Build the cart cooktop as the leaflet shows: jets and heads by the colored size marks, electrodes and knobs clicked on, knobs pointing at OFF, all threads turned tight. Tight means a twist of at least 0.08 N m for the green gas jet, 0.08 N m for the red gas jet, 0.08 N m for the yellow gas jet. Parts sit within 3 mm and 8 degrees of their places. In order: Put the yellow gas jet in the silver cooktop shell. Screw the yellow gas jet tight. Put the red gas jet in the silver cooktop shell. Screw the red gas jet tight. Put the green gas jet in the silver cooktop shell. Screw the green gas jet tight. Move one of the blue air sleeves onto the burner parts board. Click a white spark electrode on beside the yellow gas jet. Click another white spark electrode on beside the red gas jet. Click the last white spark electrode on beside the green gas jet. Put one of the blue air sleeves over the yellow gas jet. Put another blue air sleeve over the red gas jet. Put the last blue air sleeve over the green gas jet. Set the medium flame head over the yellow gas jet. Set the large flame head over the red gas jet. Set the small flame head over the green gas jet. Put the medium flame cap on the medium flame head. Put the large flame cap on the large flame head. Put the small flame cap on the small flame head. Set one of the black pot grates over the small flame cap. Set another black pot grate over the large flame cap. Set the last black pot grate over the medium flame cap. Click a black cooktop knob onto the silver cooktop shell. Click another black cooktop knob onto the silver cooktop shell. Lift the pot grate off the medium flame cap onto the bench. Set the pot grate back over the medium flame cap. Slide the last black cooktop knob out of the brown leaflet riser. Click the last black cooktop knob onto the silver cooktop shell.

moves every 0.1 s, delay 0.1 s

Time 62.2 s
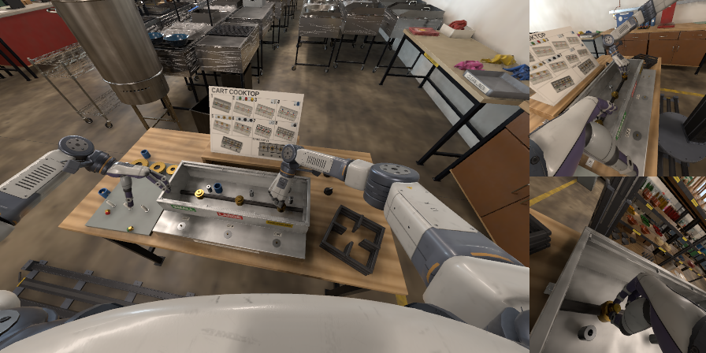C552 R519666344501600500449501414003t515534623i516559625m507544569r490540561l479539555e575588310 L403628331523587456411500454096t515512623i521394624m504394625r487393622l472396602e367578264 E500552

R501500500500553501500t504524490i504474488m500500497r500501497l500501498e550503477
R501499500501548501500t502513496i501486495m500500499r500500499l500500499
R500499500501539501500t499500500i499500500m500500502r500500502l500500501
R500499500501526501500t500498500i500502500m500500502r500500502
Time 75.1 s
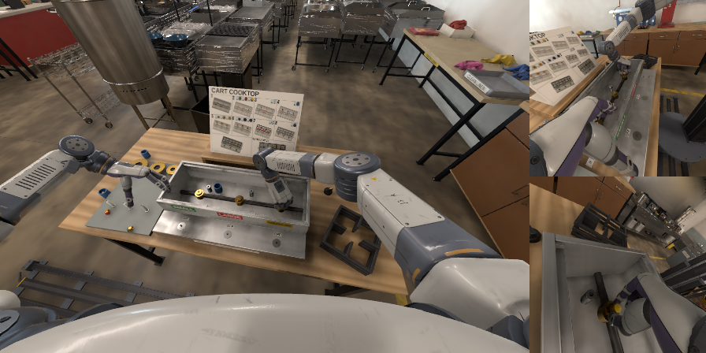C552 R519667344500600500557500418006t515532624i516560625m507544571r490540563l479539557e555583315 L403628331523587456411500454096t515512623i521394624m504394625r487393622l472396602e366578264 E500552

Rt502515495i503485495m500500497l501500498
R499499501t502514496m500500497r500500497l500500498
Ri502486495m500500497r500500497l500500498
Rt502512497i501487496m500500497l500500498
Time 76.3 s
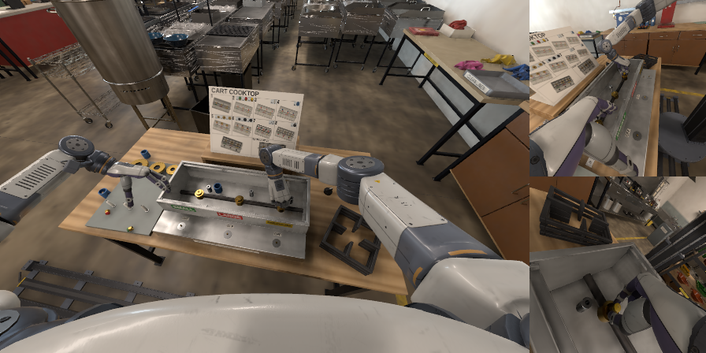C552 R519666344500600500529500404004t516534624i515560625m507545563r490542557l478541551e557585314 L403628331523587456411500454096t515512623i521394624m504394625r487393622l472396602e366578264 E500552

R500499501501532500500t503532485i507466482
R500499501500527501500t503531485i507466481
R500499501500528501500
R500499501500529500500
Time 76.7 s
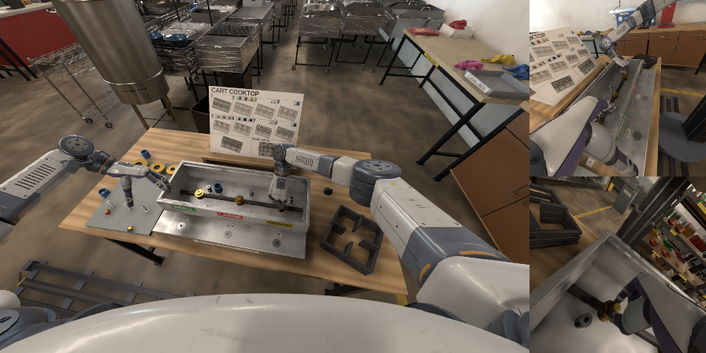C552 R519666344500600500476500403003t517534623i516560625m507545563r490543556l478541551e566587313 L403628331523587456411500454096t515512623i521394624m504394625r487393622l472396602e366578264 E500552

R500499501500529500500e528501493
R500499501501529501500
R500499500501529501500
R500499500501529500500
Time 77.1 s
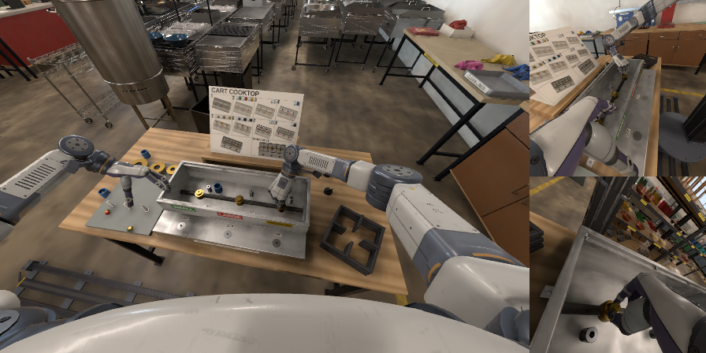C552 R519666344501600500443500418003t517534623i516559625m507545563r490543556l478541551e577588310 L403628331523587456411500454096t515512623i521394624m504394625r487393622l472396602e366578264 E500552

R500499500500529500500
R500499500500530501500t501528487i506469484e529499488
R500499500500530501500t500525489i505472486
R500499500501529500500t500522491i504475489r499501499l500501499
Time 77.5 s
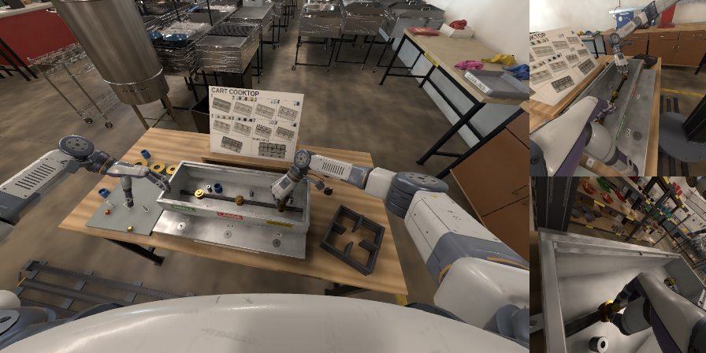C552 R519666344500600500412500453003t517534624i516559625m507545563r490543556l478541551e588590304 L403628331523587456411500454096t515512623i521394624m504394625r487393622l472396602e366578264 E500552

R500499500501529500500t499514495i503483493m500500499
R500499500500523501500t500513496i502484494
R500499500500512501500
hold
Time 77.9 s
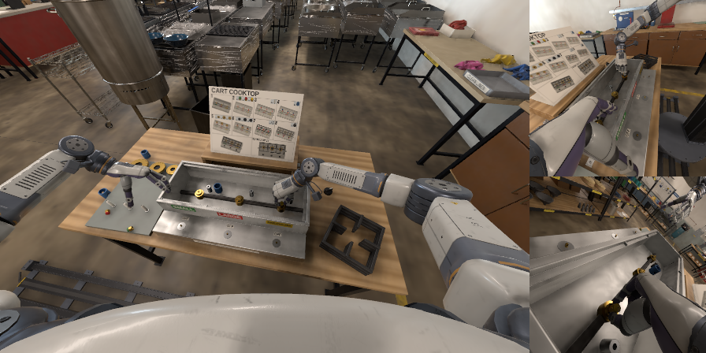C552 R519666344500600500401500486005t514532624i517559625m507545562r489544555l478542550e597589299 L403628331523587456411500454096t515512623i521394624m504394625r487393622l472396602e366578264 E500552

Rt503517494i502483493m500500501
Rt504521492i503479491
Rt502511497i501489496
R500498501t499500500i499500500m500500499
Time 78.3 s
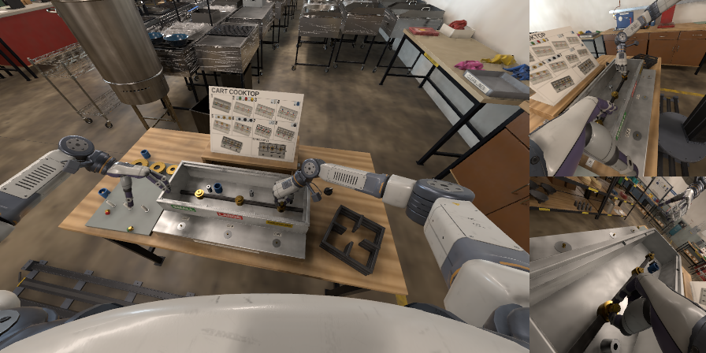C552 R519666344500600500401500488004t515533624i519559625m507545563r489544555l478542550e598589299 L403628331523587456411500454096t515512623i521394624m504394625r487393622l472396602e366578264 E500552

R500498500t499497500i499502500m500500499
Rt499495500i499504500
Rt500492500i499508500m500499503r500499502l500499502
Rt500494500i498509499m500499506r501497504
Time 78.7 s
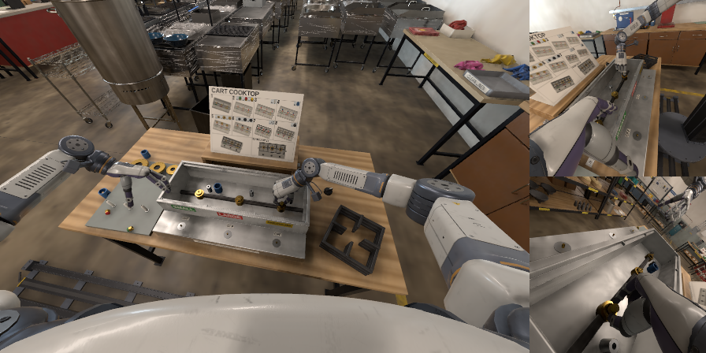C552 R519666344500600500401500487010t514529624i517563626m507545562r489544555l478542550e598589299 L403628331523587456411500454096t515512623i521394624m504394625r487393622l472396602e366578264 E500552

Rt501497500i499506500m499500507r500498504l501498504
Ri499502500m499500506r500498507l501499504
Rm499500506
Rm500500502l501498503
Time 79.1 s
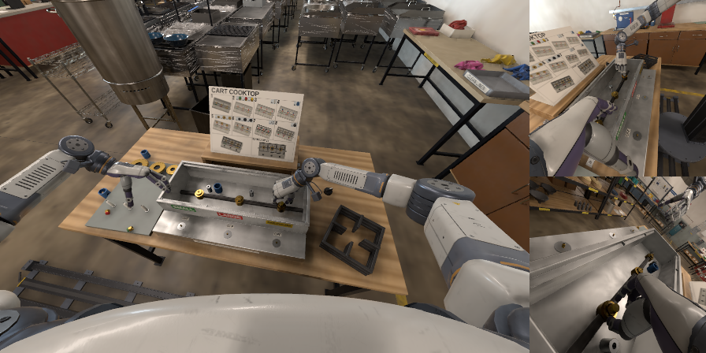C552 R519666344500600500401500487018t515524624i515570625m506544570r490540562l478540555e598589299 L403628331523587456411500454096t515512623i521394624m504394625r487393622l472396602e366578264 E500552

Ri500499500m500500502r500500502l501498503
R500500499m500500502r500500502l501499503
Rm500500502
Rm500500502
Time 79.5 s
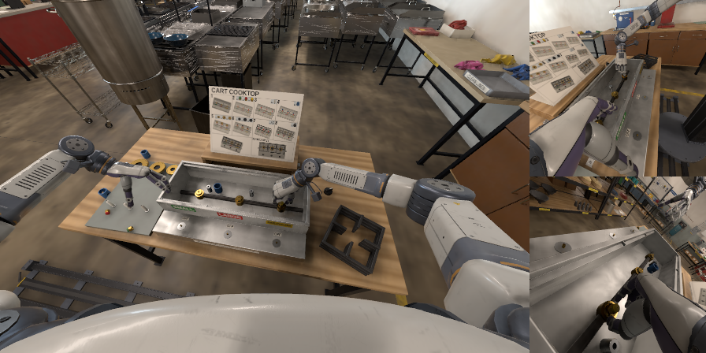C552 R519666344500600500401500487018t515524624i515570626m506544573r490540565l479539558e598589299 L403628331523587456411500454096t515512623i521394624m504394625r487393622l472396602e366578264 E500552

Rl500500501
hold
R500500500500496499500t500499501
R501501500500478499500t501507499i501491498m500500499r500500499l500500499
R500501500500458500500t500502500i500498500m500500501r500500501l501500500e466500519
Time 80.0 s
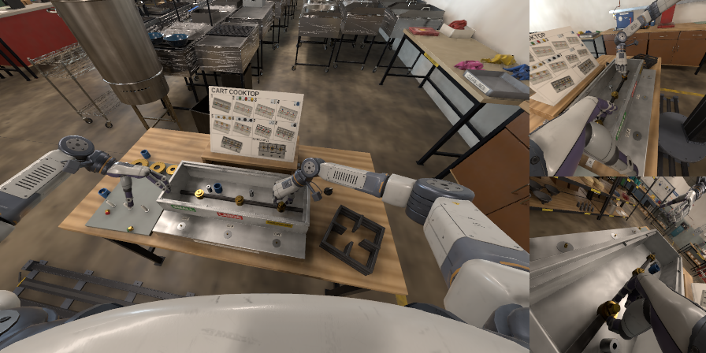C552 R519666344500600500401500486018t515524624i515570626m506544574r490540566l479539559e598589299 L403628331523587456411500454096t515512623i521394624m504394625r487393622l472396602e366578264 E500552

R499500501499447500500t501511497i501489497m500500499r500500499l500500499
R498499501499445500500t501519494i502482494m500500497r500500497l501501498
R499499500500445500500t500498501i499503501m500500501r500500501l500500501
R500499500500446499500t499498501i500501501m500500501r500500501l500500501e448491518
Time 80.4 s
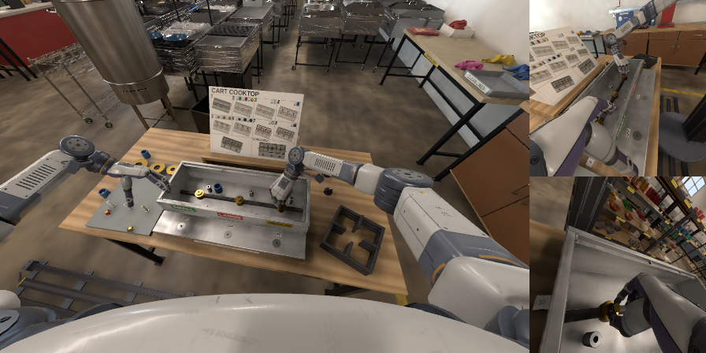C552 R519667344500600500438500421004t516533622i516561624m506543572r490540564l479539558e582589307 L403629331523587456411500454096t515512623i521394624m504394625r487393622l472396602e367578264 E500552

R500500500500454499500t501512496i502488496m500501500r500501500l500500499
R500500501500465499500t503529488i505471487m500500497r500500497
R500501500500481499500t504532486i506469485m500500497r500500497
R500500500500493499500m500500497r500500497l501501498
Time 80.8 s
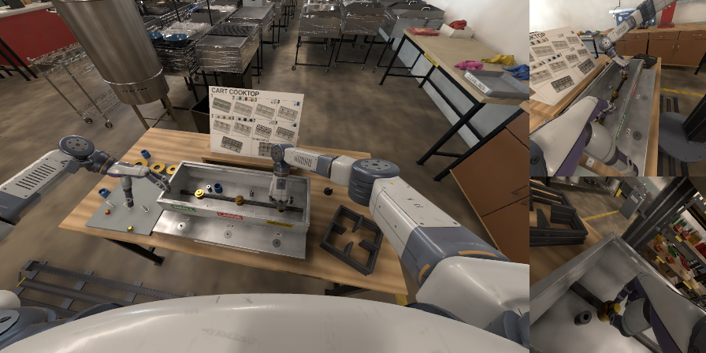C552 R519666344500600500493500400004t516534623i517560624m506544571r490540564l479539557e565586313 L403628331523587456411500454096t515512623i521394624m504394625r487393622l472396602e367578264 E500552

Rt502523491i504477490m500500497r500500497l501501498
Rt501520492i503481492m500500497l501501498
Rm500500497r500500497l500500498
Ri504480492m500500497l500500498
R500501500500502500500
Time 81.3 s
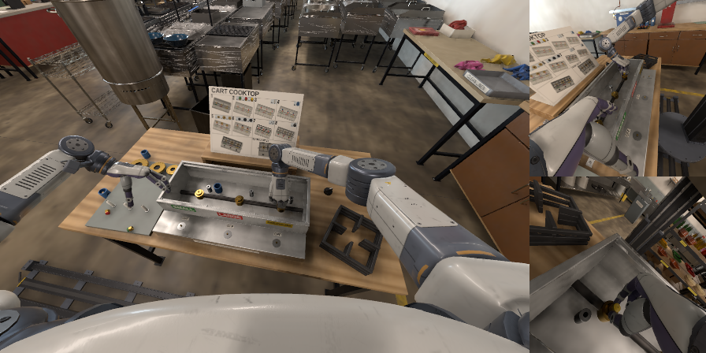C552 R519666344500600500495500400003t516534623i516560624m507544567r490540560l479540555e563586313 L403628331523587456411500454096t515512623i521394624m504394625r487393622l472396602e366578264 E500552

R500500500500512500500m500500497r500501497l500501498
R501500500500522500500
R501501500500528500500t502524490i502477489m500501498l500501498e525502495
R501501500500530500500t504527488i503473487r500501499
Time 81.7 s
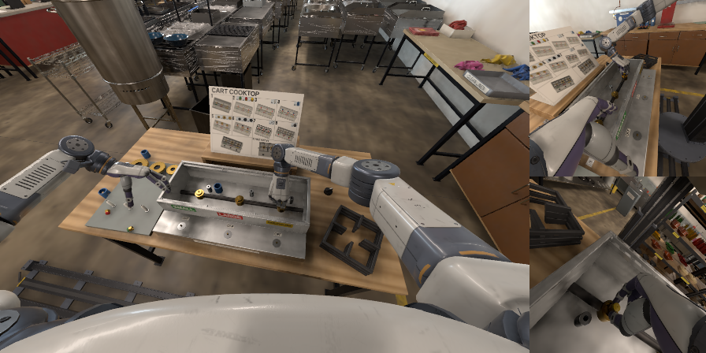C552 R519666344501600500485500401003t515534623i518560624m507544565r490541558l478541552e567587312 L403628331523587456411500454096t515512623i521394624m504394625r487393622l472396602e367578264 E500552

R501500499500530501500t505530486i503470485m500501499
R500500499500530501500r500502499
R499500500500529501500t507530486i505471485
R499500500500528500500e527501490
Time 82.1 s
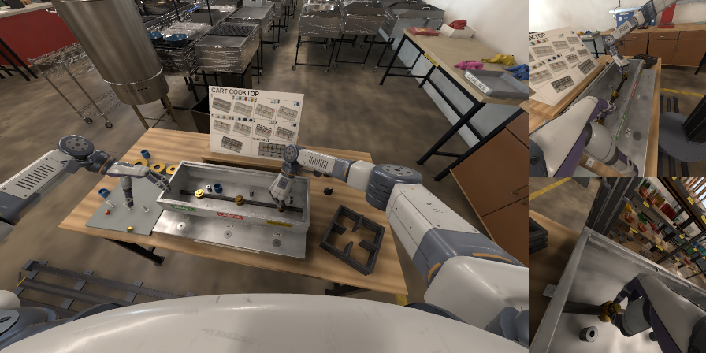C552 R519666344500600500442500419004t512534623i517560624m507545563r490542556l478542551e578588309 L403628331523587456411500454096t515512623i521394624m504394625r487393622l472396602e366578264 E500552

R499500501500522500500
R499500501500515500500t510531486
R499500500500499500500
hold
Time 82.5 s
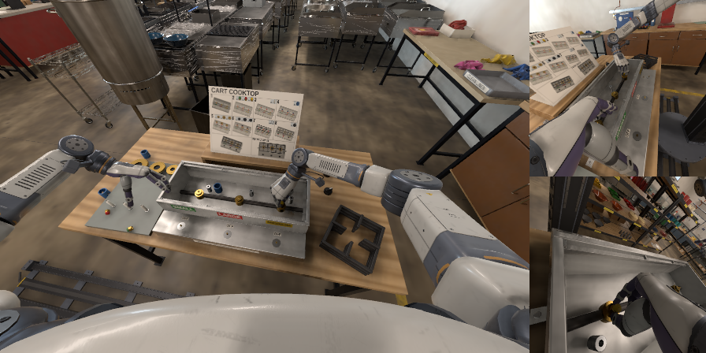C552 R519666344501600499419500441004t511534623i517559624m507545563r490543556l478542551e586589306 L403628331523587456411500454096t515512623i521394624m504394625r487393622l472396602e366578264 E500552

Rt511531485i504472486r499500500
hold
hold
Rt509527488i503475488
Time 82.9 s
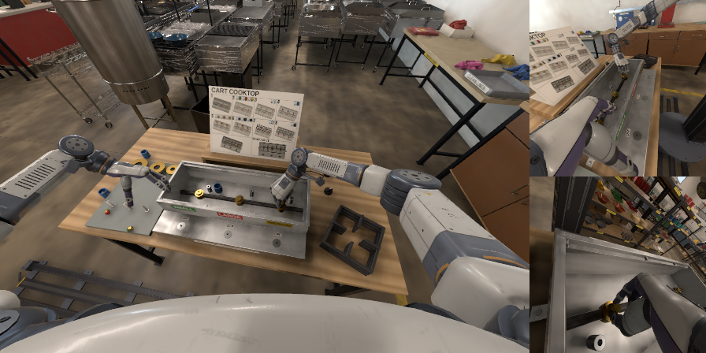C552 R519666344501600499422500437004t513534623i518559624m507545563r490543556l478542551e585589306 L403628331523587456411500454096t515512623i521394624m504394625r487393622l472396602e366578264 E500552

R499499500t503512496i500489496
Rt499499500i500501500
Rt499498500i500503500
Rt500496500i501504500
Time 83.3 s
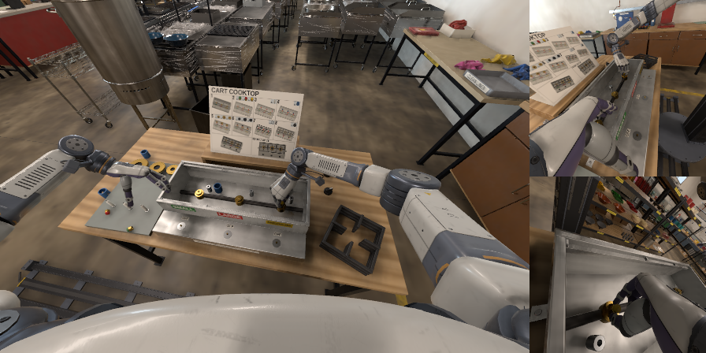C552 R519666344501600499423500437007t512531623i517561624m507545563r490543556l478542551e585589306 L403628331523587456411500454096t515512623i521394624m504394625r487393622l472396602e366578264 E500552

Rt502493500i500508500m500499504r500499504l500499503
Rt503492501i499509501m500499506
Rt502496501i498504501r500498507l501498506
R501499500i498501501m500500506
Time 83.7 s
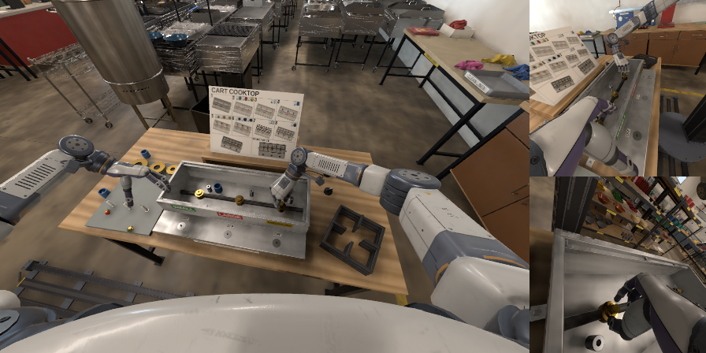C552 R519666344501600499423500437018t514524624i517569625m507544567r490542559l478541554e585589306 L403628331523587456411500454096t515512623i521394624m504394625r487393622l472396602e366578264 E500552

R500491500501502500500m500500506r500501503l500500503
R496480501502505501500m500500502r500500502l500500502
R485472504503508502500m500500502r500500502l500500502
R474468507503510503500m500500502e503487505
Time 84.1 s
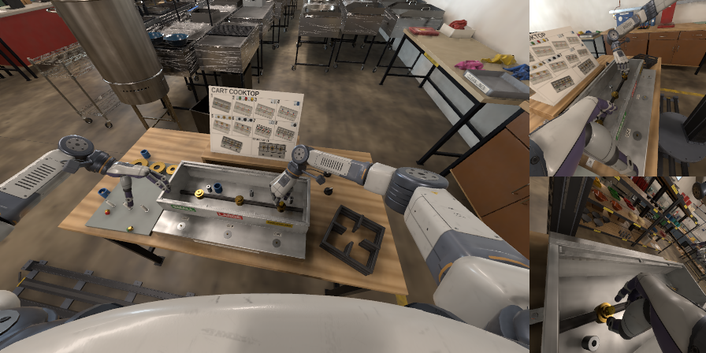C552 R518660344500600501420501440018t515524624i515569626m507544572r490541564l478540558e588587306 L403628331523587456411500454096t515512623i521394624m504394625r487393622l472396602e366578264 E500552

R465466508504511503500m500500502e497486508
R463464509504512503500r500499501e495486508
R464467509504512503500e493487508
R470471508504510503500
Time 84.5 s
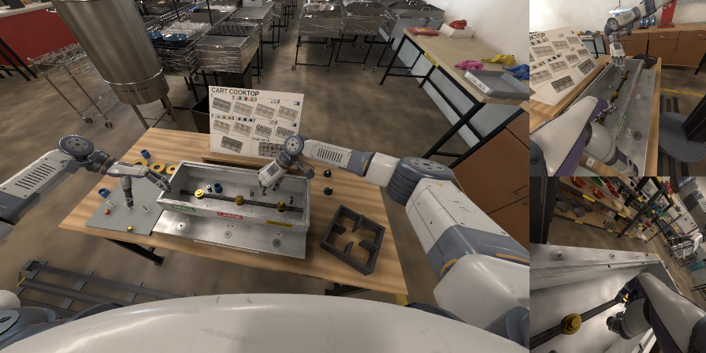C552 R504646348497600507411501454018t515524624i515569626m507544574r490540566l478539559e587582309 L403628331523587456411500454096t515512623i521394624m504394625r487393622l472396602e367578264 E500552

R478479506503507502500
R485485504502505501500
R492493502501503501500
hold
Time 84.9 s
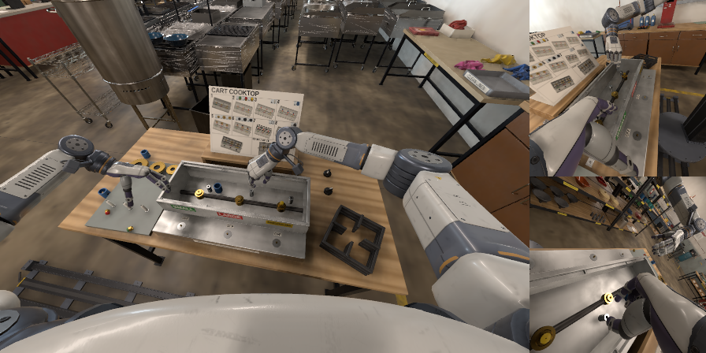C552 R495638351496599511407500463018t515524624i515569626m507544574r490540566l478539559e584578311 L403628331523587456411500454096t515512623i521394624m504394625r487393622l472396602e366578264 E500552

hold
hold
hold
R500500500
B501502503
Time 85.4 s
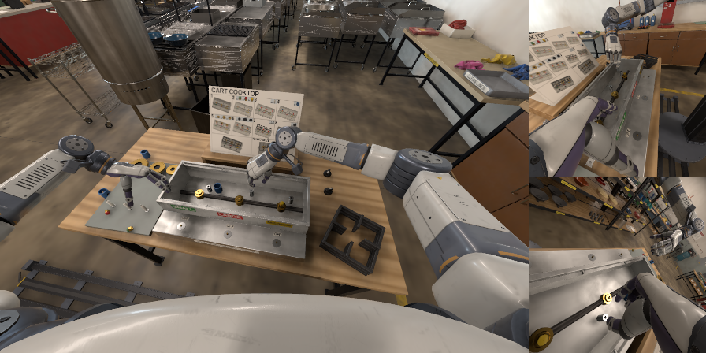C552 R495638351495599512407500464018t515524624i515569626m507544574r490540566l478539559e584578311 L403628331523587456411500454096t515512623i521394624m504394625r487393622l472396602e366578264 E500552

B502510510
B504522522
B506534534
B509544545
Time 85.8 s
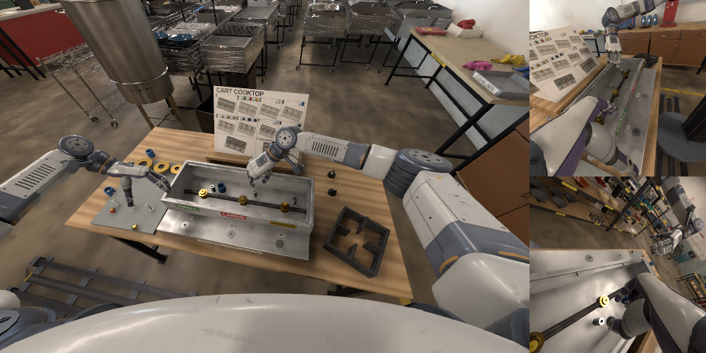C552 R494638351495599512407499464018t515524624i515569626m507544574r490540566l478539559e582578311 L402627331522587456411499454096t515512623i521394624m504394625r487393622l472396602e364578264 E500552

B513552554
B516558560
B519562564
B523563566
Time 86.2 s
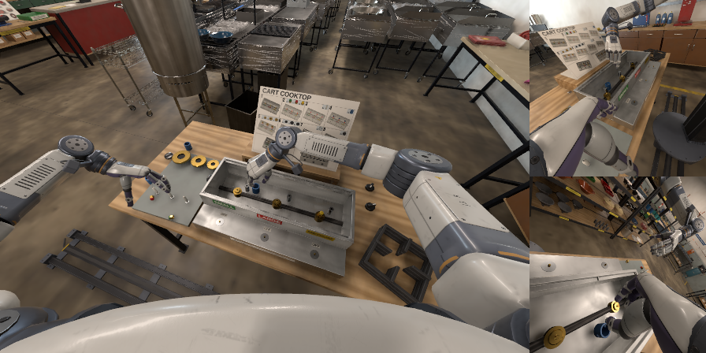C552 R495638351495599512407500464018t515524624i515569626m507544574r490540566l478539559e579578314 L403628331523587456411500454096t515512623i521394624m504394625r487393622l472396602e362578262 E500552

B527563568
B528558564
B529553560
B528545553
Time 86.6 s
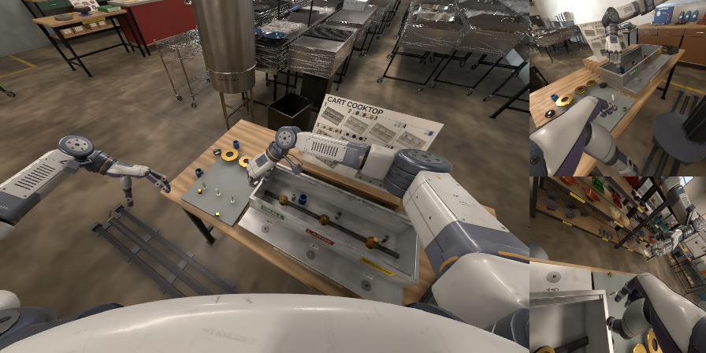C552 R495638351495599511407500464018t515524624i515569626m507544574r490540566l478539559e580578315 L403628331523587456411500454096t515512623i521394624m504394625r487393622l472396602e363578263 E500552

B524536544
B519527534
B513517523
B507508511
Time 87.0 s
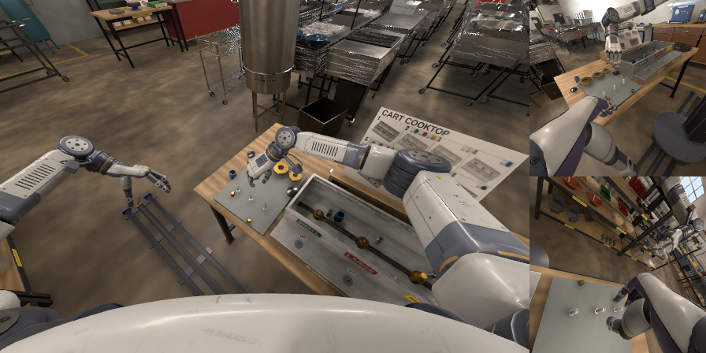C552 R496638351496599511407500464018t515524624i515569626m507544574r490540566l478539559e585578311 L403629331523587456411500454096t515512623i521394624m504394625r487393622l472396602e367578263 E500552

hold
hold
hold
hold
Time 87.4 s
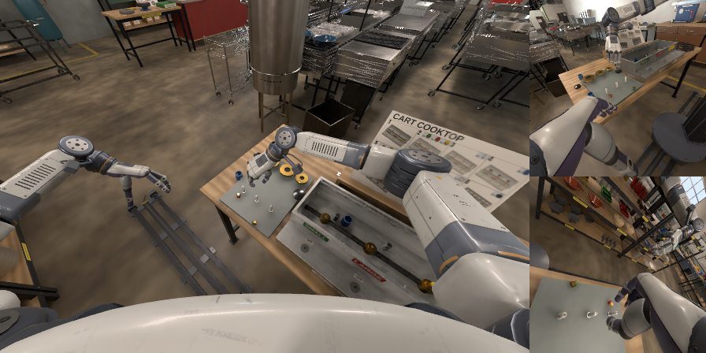C552 R495638351495599512407500464018t515524624i515569626m507544574r490540566l478539559e584578311 L403628331523587456411500454096t515512623i521394624m504394625r487393622l472396602e366578264 E500552

hold
hold
hold
hold
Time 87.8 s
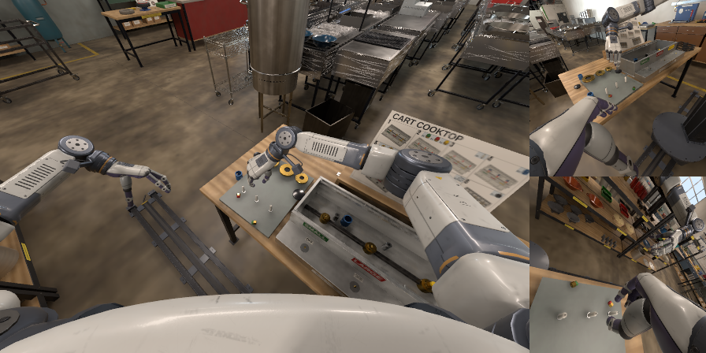C552 R495638351495599512407500464018t515524624i515569626m507544574r490540566l478539559e585578311 L403628331523587456411500454096t515512623i521394624m504394625r487393622l472396602e367578264 E500552

hold
hold
R497503501500501500500
R494506502501502500500
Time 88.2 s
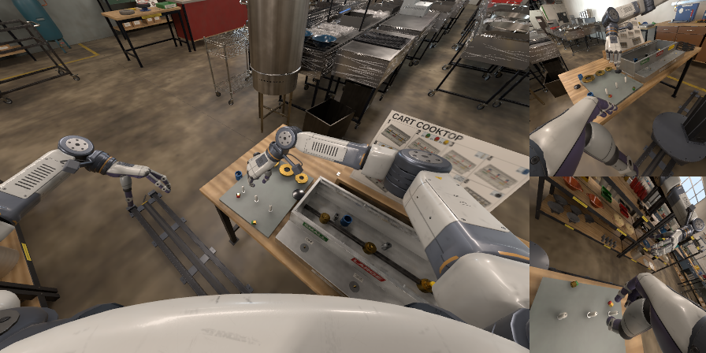C552 R495638351495599512407500464018t515524624i515569626m507544574r490540566l478539559e584578311 L403628331523587456411500454096t515512623i521394624m504394625r487393622l472396602e366578264 E500552

R489511503502504501500
R483515504502506501500
R476522506503508501500
R470527508504510501500
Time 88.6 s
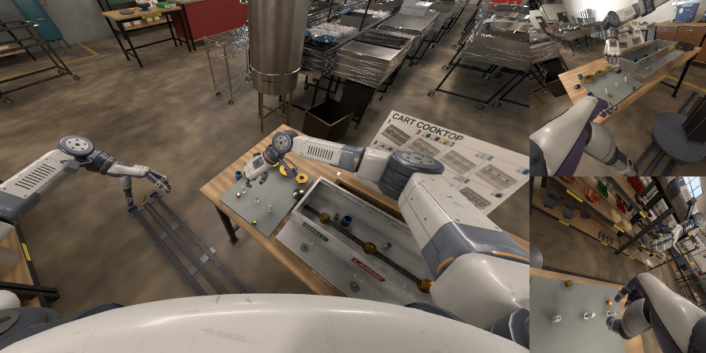C552 R491642352495599514405500469018t515524624i515569626m507544574r490540566l478539559e581580312 L403628331523587456411500454096t515512623i521394624m504394625r487393622l472396602e366578264 E500552

R466531509505511501500
R466531509506511501500e470512501
R469530508506511501500e471511500
R474526507505510501500e474510499
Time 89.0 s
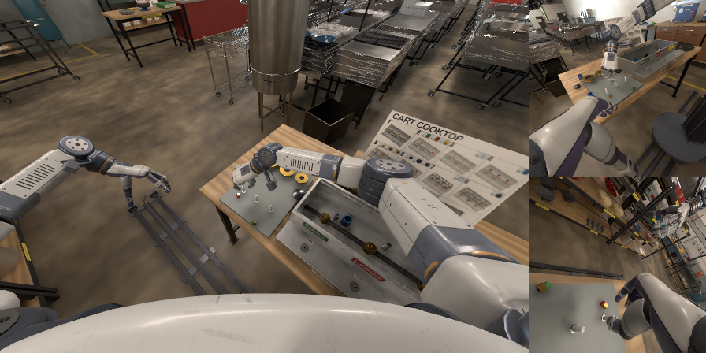C552 R478654356497598520401500483018t515524624i515569626m507544574r490540566l478539559e570586312 L403628331523587456411500454096t515512623i521394624m504394625r487393622l472396602e366578264 E500552

R484523504504507501500
R493518502503505501500
R499511501
hold
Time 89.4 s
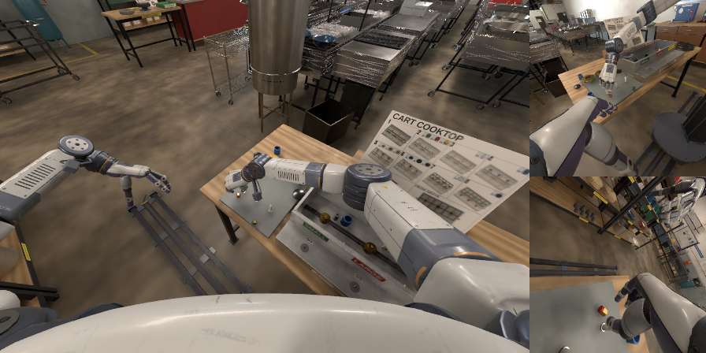C552 R471663358498597525400500493018t515524624i515569626m507544574r490540566l478539559e562590311 L403628331523587456411500454096t515512623i521394624m504394625r487393622l472396602e367578264 E500552

hold
hold
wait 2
R500499501
hold
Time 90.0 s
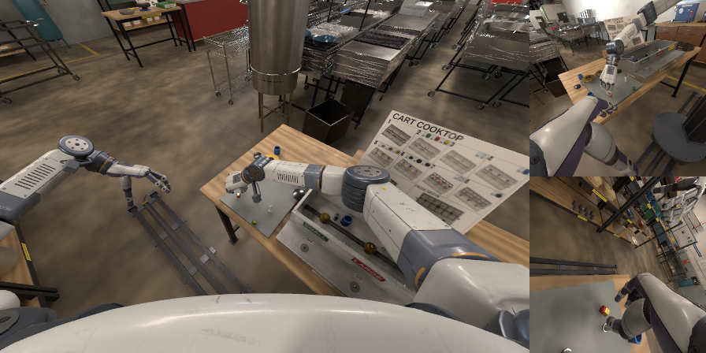C552 R471665359498597526400500495018t515524624i515569626m507544574r490540566l478539559e562590311 L403628331523587456411500454096t515512623i521394624m504394625r487393622l472396602e366578264 E500552

hold
hold
R500509500500501500500
R500519500500502500500t500505500i500494500
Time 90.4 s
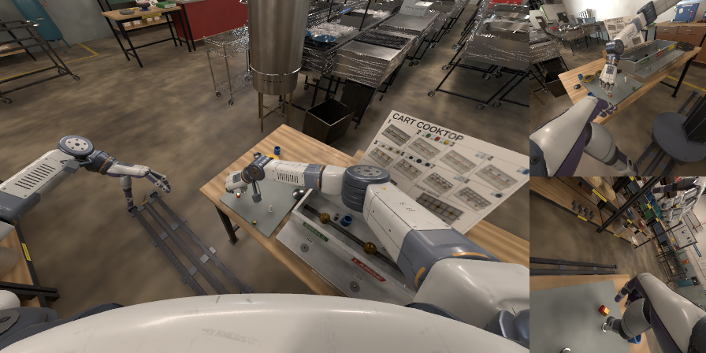C552 R471665359498597526400500495018t515524624i515569626m507544574r490540566l478539559e562590311 L403628331523587456411500454096t515512623i521394624m504394625r487393622l472396602e366578264 E500552

R500523499
R500520500t500505500i500494500
R500512500t500504500i500494500
Rt500504500i500494500
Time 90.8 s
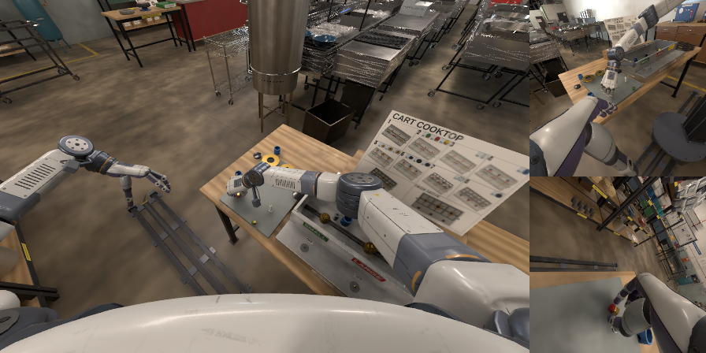C552 R471673359499597526400500496010t515529624i515563626m507544574r490540566l478539559e559595309 L403628331523587456411500454096t515512623i521394624m504394625r487393622l472396602e366578264 E500552

Rt500504500i501494500
Ri501495498
Rt501509497i502489496m500500498r500501498l501500499
Rt502516494i503483493m500500497r500500497l501500497
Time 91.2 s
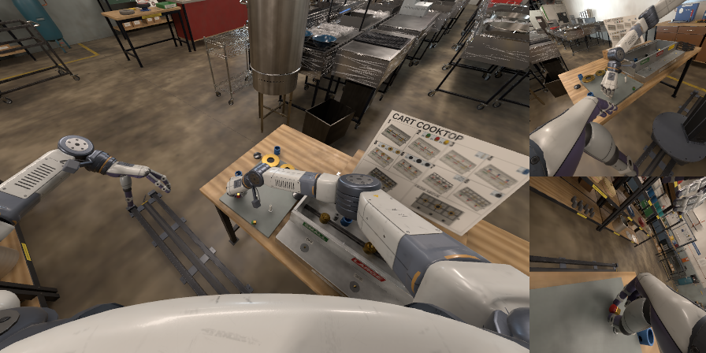C552 R470673359498597526400499496007t515530625i516560626m507544574r490540566l478539559e559595309 L403628331523587456411500454096t515512623i521394624m504394625r487393622l472396602e366578264 E500552

Rt502517494
Rt502515495i502487495m500500497r500500497
R500499500t501508498i501494498m500500497r500500497l501501498
R501491500m500500497l501501498
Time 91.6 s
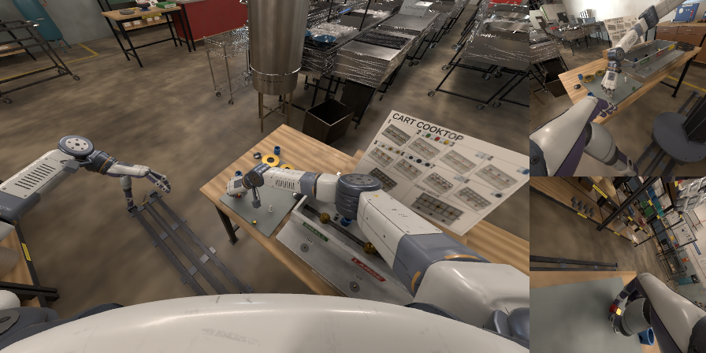C552 R471673359499597526400500496005t515531624i516558625m507544571r490540563l479539556e559595309 L403628331523587456411500454096t515512623i521394624m504394625r487393622l472396602e366578264 E500552

R503480498499500499500m500500497r500500497l500500498
R509470492494498499500m500500497l500500498e517481509
R516465485489495499500
R521468482487494499500t501509498i501492498m500500497r500501498l500501498
